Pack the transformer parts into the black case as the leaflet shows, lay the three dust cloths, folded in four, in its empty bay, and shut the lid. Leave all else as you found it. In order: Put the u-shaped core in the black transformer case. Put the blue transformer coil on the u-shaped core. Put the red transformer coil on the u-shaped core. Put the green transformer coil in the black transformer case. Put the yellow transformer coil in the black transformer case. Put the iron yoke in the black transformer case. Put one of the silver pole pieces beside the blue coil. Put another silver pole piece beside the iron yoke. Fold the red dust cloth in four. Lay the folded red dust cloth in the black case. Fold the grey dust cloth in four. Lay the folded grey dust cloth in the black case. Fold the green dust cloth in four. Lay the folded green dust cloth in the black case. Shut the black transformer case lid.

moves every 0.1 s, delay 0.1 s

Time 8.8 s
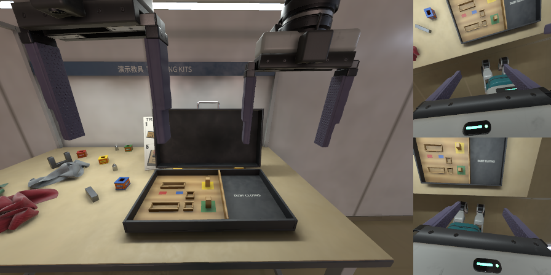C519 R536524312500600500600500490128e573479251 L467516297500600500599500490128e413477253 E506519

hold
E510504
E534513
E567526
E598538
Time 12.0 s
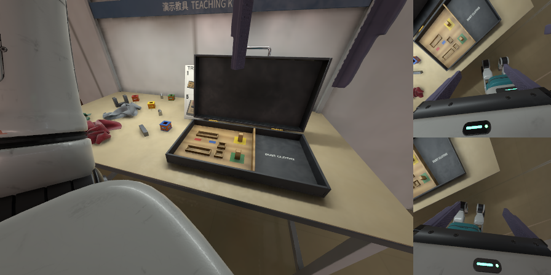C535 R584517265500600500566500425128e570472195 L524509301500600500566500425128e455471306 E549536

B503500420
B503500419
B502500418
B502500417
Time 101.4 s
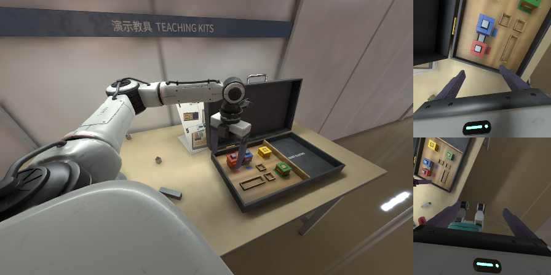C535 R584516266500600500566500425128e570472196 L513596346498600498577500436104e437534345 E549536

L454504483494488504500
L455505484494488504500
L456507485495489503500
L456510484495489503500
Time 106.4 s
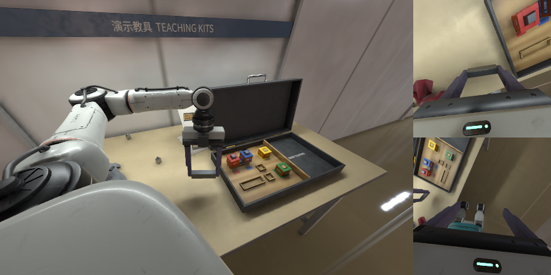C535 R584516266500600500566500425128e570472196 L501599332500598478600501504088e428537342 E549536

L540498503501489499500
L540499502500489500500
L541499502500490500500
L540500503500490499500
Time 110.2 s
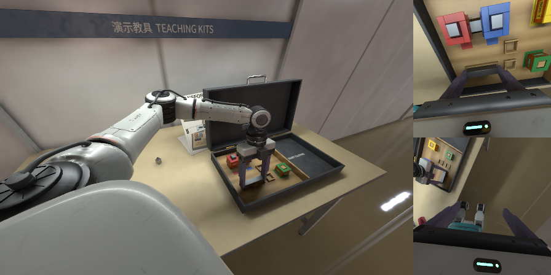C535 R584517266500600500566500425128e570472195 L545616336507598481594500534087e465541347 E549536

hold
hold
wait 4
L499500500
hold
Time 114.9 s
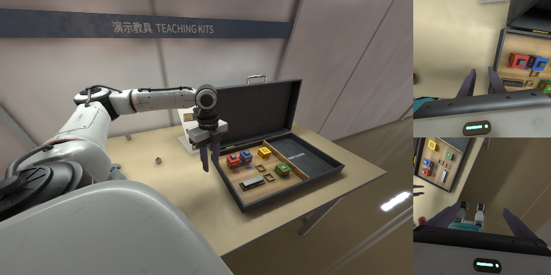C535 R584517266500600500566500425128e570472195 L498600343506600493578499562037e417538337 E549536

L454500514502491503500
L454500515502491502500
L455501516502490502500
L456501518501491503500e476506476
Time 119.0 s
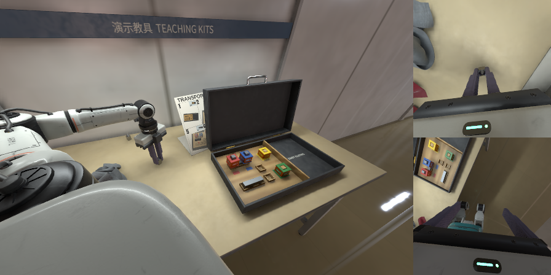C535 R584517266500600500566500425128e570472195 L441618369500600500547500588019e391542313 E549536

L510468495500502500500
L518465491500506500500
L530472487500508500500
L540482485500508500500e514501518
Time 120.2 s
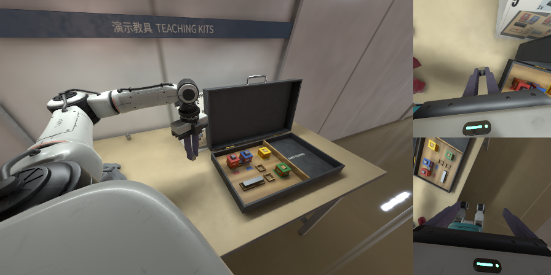C535 R584517266500600500566500425128e570472195 L490598353499600500573500568019e417538337 E549536

L547497489500508499500e541492519
L547497490500509499500e541490516
L548497492500509499500
L548497495500509500500
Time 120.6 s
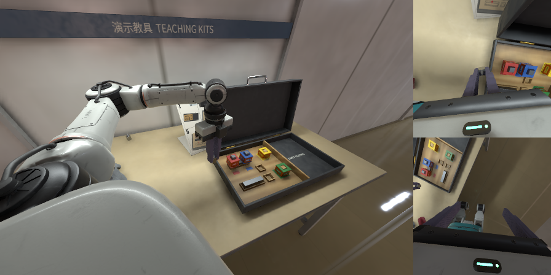C535 R584517266500600500566500425128e570472195 L511597348500600500582500558019e436534345 E549536

L548498499500509500500
L547499504500509499500
L547501508500508499500
L547503511500507499500
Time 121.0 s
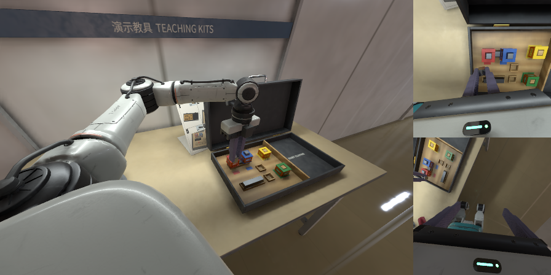C535 R584517266500600500566500425128e570472195 L532596350499600499589501546019e458533347 E549536

L546506512501507499500
L544509513501507499500e543501493
L539513513501506500500e540501490
Re500500500 L533516513
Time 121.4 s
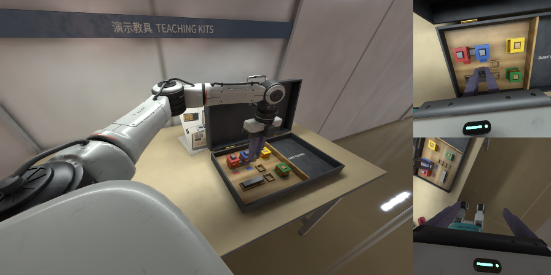C535 R584517266500600500566500425128e570472195 L551600355499600499593501537019e478533344 E549535

L523516512501501499500
L513515510
L504510507
L501503503
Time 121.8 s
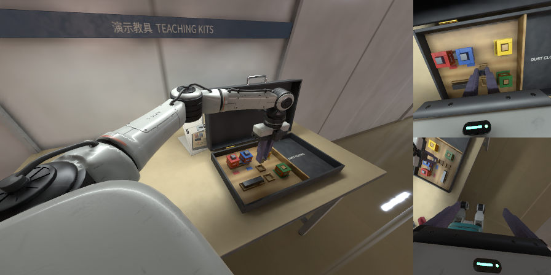C535 R584517266500600500566500425128e570472195 L558607359500600500593500536019e485536341 E549536

hold
hold
hold
L502503497
L504506494
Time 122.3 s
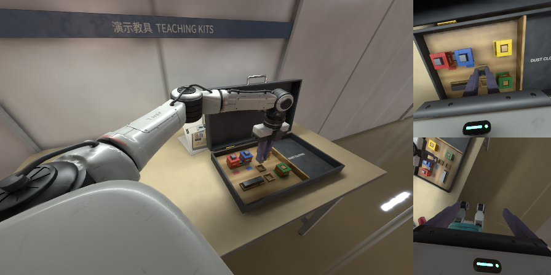C535 R584517266500600500566500425128e570472195 L559608358500600500593500536019e486537341 E549536

L503509495
L502510497
hold
L500501500
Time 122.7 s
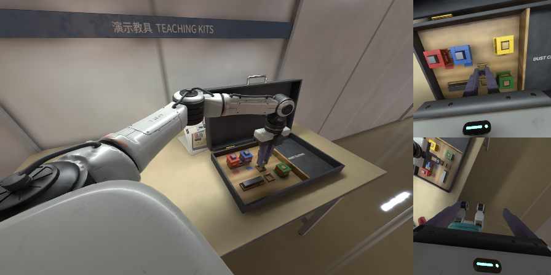C535 R584517266500600500566500425128e570472195 L560611357500600500593500536019e487539341 E549536

hold
L500500500
hold
L500501500
L500503500
L500504500
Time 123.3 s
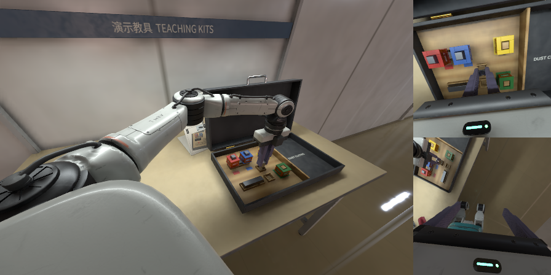C535 R584517266500600500566500425128e570472195 L560612357500600500593500536019e486539341 E549536

L500504500
L500504500
L500504500
L500504500
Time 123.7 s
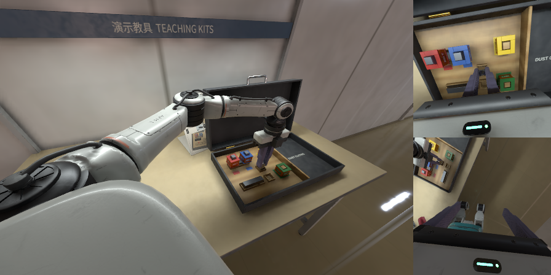C535 R584517266500600500566500425128e570472195 L560614357500600500593500536019e487540341 E549536

L500504500
L500504500
L500503500
L500503500
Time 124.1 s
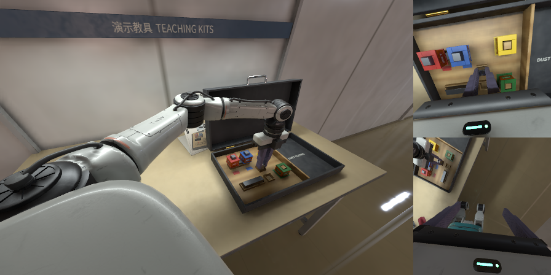C535 R584517266500600500566500425128e570472195 L560615357500600500593500536019e487541341 E549536

L500504500
hold
hold
hold
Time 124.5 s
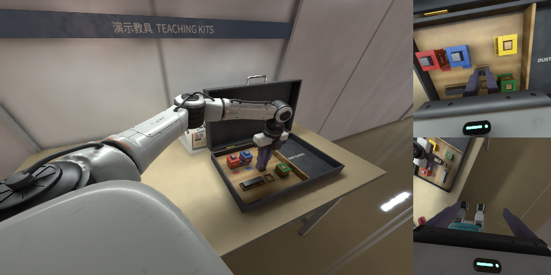C535 R584517266500600500566500425128e570472195 L560616357500600500593500536019e487541341 E549536

L500500500
hold
hold
hold
L500501500500500500517
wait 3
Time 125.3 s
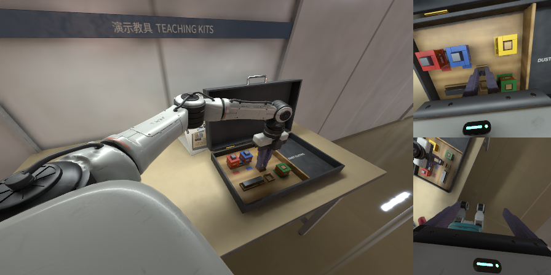C535 R584517266500600500566500425128e570472195 L560616357500600500593500536029e487541341 E549536

hold
hold
L500499500
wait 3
L500490500
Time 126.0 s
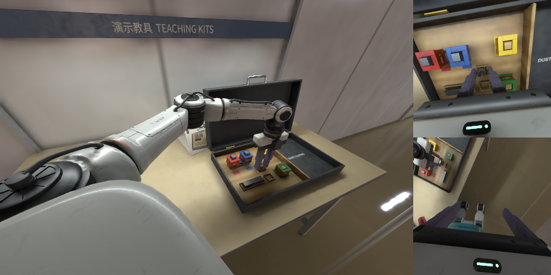C535 R584517266500600500566500425128e570472195 L560616357500600500593500536036e487541341 E549536

L499478500
L492468498
L482466495501498501500
L469473493502497501500
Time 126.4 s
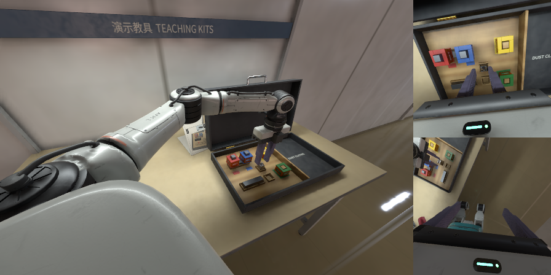C535 R584517266500600500566500425128e570472195 L556604356500600501593500537036e482536343 E549536

L458484491502497501500e457488511
L452492490501497501500
L451496490501496502500
L450497492502495502500
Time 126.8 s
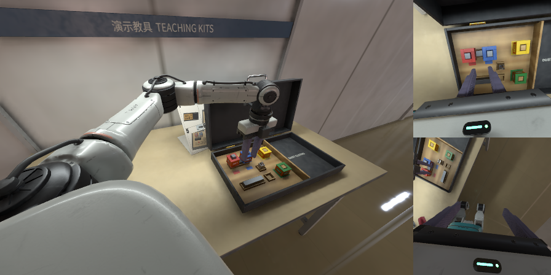C535 R584516266500600500566500425128e570472196 L536598351499600504591499542036e462532347 E549536

L450498496502495502500
L450499499502495503500
L449499501502495503500
L449499503502496503500
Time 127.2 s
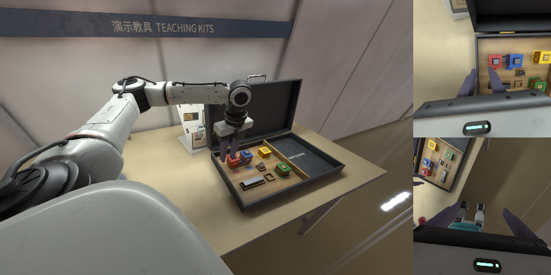C535 R584516266500600500566500425128e570472196 L514597351496600508587500549036e442533346 E549536

L450499505502496503500e458501490
L451499507502495502500
L450499509502495502500
L450500509502496502500
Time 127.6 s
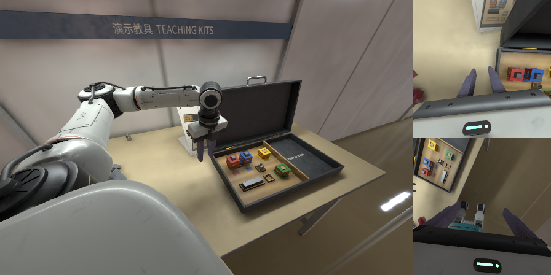C535 R584518266500600500566500425128e570472195 L492598354492599511584500555036e422536340 E549535

L451499510503495502500
L451499511503495503500
L452500512503495503500e468510476
L452500513502495503500e471511474
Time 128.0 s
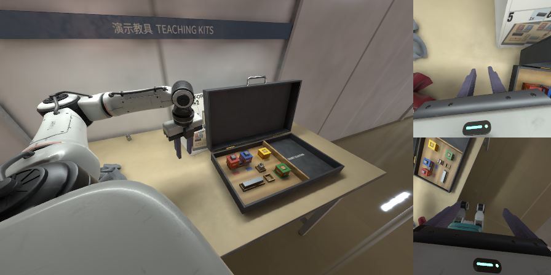C535 R584518266500600500566500425128e570472195 L470597358489598515580500561036e405540329 E549535

L452500515502495503500e474511474
L452501517503495503500
L453502518503495503500
L454503520503495503500
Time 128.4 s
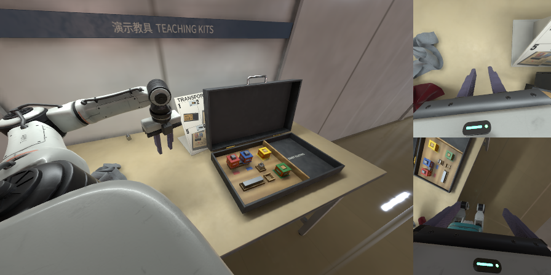C535 R584517266500600500566500425128e570472195 L449597365484597518575500566036e394543318 E549536

L455503522503496503500
L455503523502496503500e491503486
L457504525502495503500e493504489
L458504526503495503500e496501493
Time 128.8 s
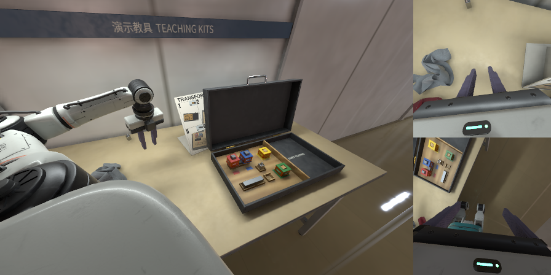C535 R584517266500600500566500425128e570472195 L429599376479596519570501571036e390545311 E549536

L458505527503495503500e497500495
L459505529503496503500e500500500
L460505530503496503500e501498502
L462506531503495503500e503498505
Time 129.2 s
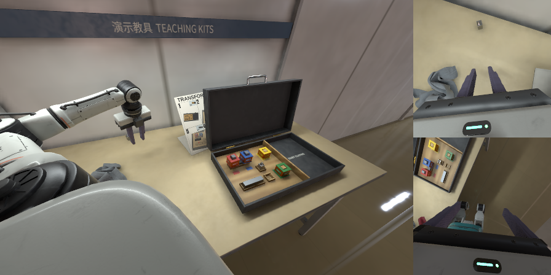C535 R584517266500600500566500425128e570472195 L410601388474594521565501576036e389544310 E549536

L464507533504495503500e506497510
L466508535503496503500e510498515
L468509536502497503500
L473510535502498502500
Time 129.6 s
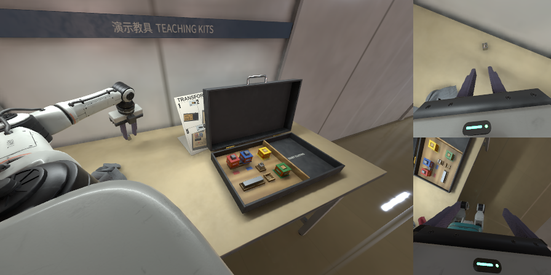C535 R584517266500600500566500425128e570472195 L394605403469593522559501580036e394543316 E549536

L477510532502498502500
L483508526
L489506520502499501500
L494503511
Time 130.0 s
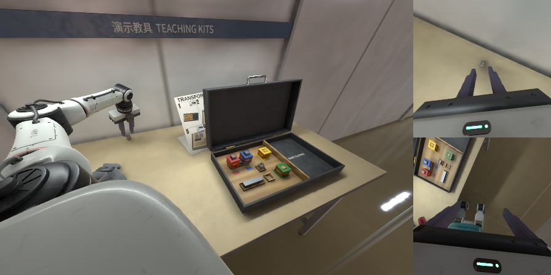C535 R584517266500600500566500425128e570472195 L385609414467592522557501582036e401541325 E549536

L499501504
hold
hold
hold
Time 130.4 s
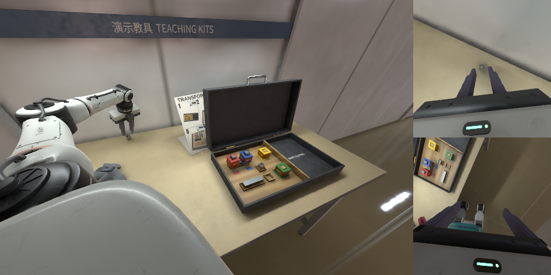C535 R584517266500600500566500425128e570472195 L385609415466591523557500582036e401541325 E549536

hold
L498506502
L495513504
L494516505
L494516505
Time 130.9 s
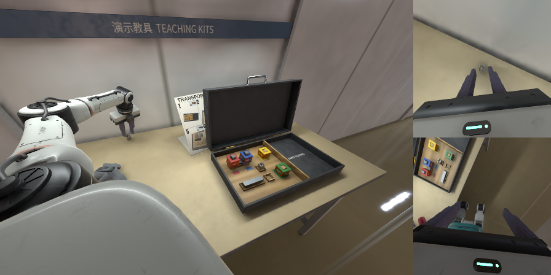C535 R584517266500600500566500425128e570472195 L384613416466591523557500582036e403541327 E549536

L495515504
L495514503
L497508502
hold
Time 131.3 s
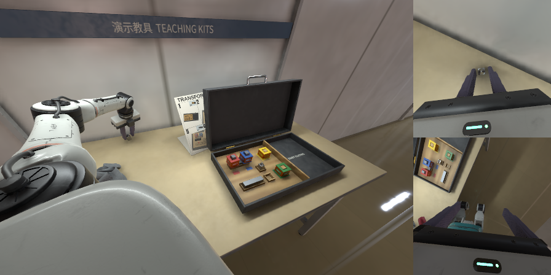C535 R584517266500600500566500425128e570472195 L381619418466591523557501582036e406541329 E549536

hold
L500500500500500499493
hold
hold
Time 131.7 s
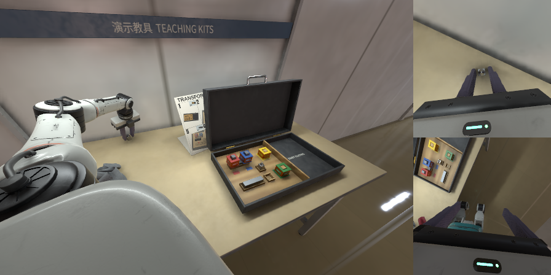C535 R584517266500600500566500425128e570472195 L381619418467592523557500582035e406541329 E549536

hold
L500500501501500501493
hold
L500500500500500500493
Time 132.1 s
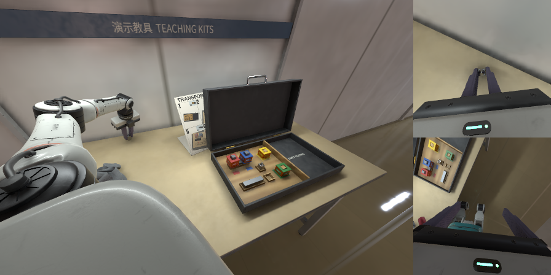C535 R584517266500600500566500425128e570472195 L381619418466591524557500582022e405541329 E549536

hold
L500500500500500500493
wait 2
L503489497
L507478494
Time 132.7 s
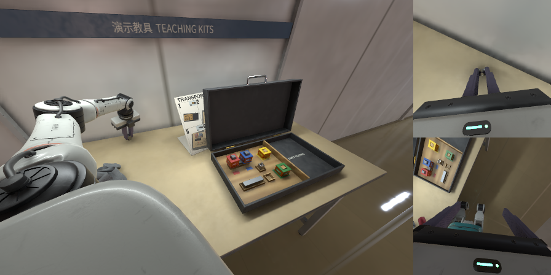C535 R584517266500600500566500425128e570472195 L381619418466591524557500582019e404541328 E549535

L514471488499501499500
L522468482499502500500
L529474475500503500500e481506479
L533482471500504500500e482508478
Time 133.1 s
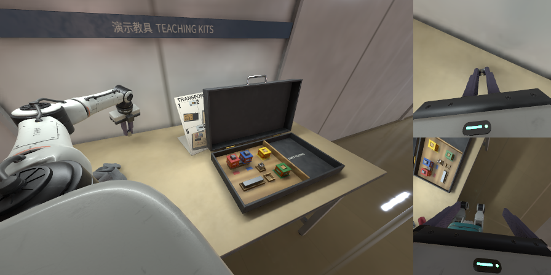C535 R584517266500600500566500425128e570472195 L389606412467591524559500581019e397542320 E549536

L535488468499504500500
L536492468499504500500
L537494468499504500500
L538495468499503499500
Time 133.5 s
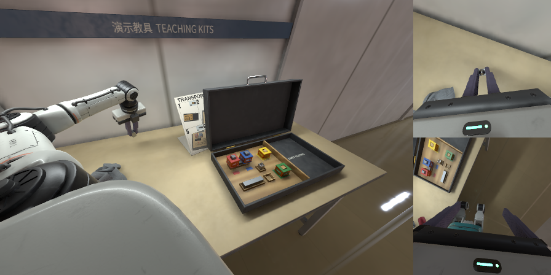C535 R584517266500600500566500425128e570472195 L405601398468591527564499577019e391544313 E549536

L539496468499503499500
L539496469499504500500e499503498
L540497470499504500500e502502503
L541497472499504499500e504500506
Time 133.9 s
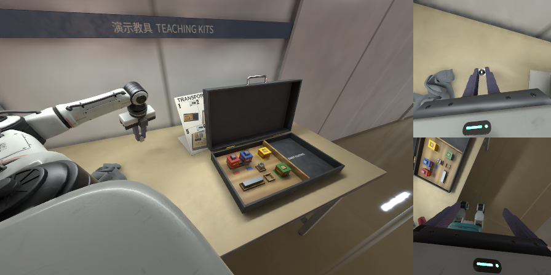C535 R584517266500600500566500425128e570472195 L422598385470591529568499573019e390544311 E549536

L542497472498505499500e508499511
L543497473499505500500e509496514
L543498474499505500500e512496517
L543498475499505500500e515496520
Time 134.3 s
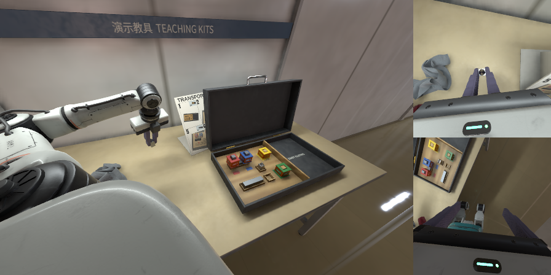C535 R584517266500600500566500425128e570472195 L440596373472591531573500568019e394543317 E549536

L544497476499505499500
L544497477499505499500
L544498478499505500500
L544498479500505500500
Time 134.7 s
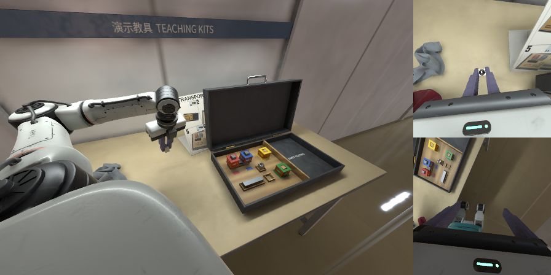C535 R584517266500600500566500425128e570472195 L459595362475591532578500562019e405540328 E549536

L545498480500505500500
L545498481499505499500
L546499482499505499500
L546499483500506500500e545489521
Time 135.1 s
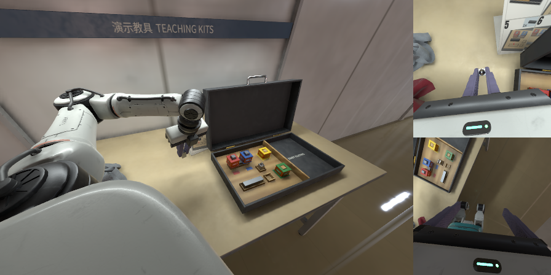C535 R584517266500600500566500425128e570472195 L479595354477591534583500556019e423536340 E549536

L547499484500506500500e549487517
L547500485500505499500
L547501486500505499500
L547501486500505499500e550490505
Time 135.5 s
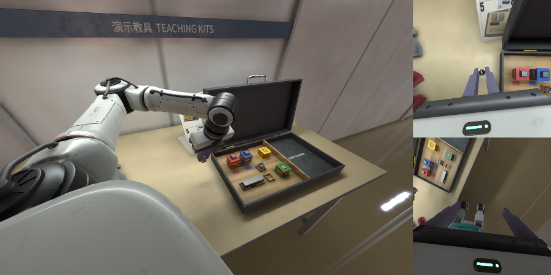C535 R584517266500600500566500425128e570472195 L500594347480591536587500549019e445532346 E549536

L547502487500505500500e550485501
L548502488500505500500
L548503491500505499500
L548505493500505499500
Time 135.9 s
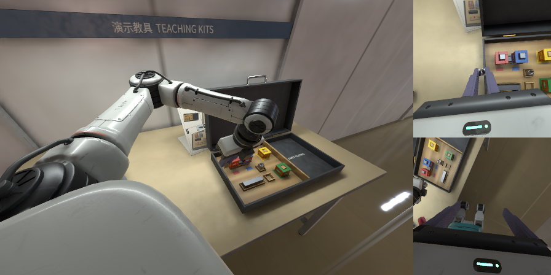C535 R584517266500600500566500425128e570472195 L521596341482591537590501543019e467528346 E549536

L549505497500505499500
L549506501500505499500
L547508506500504499500e537502487
L545511509
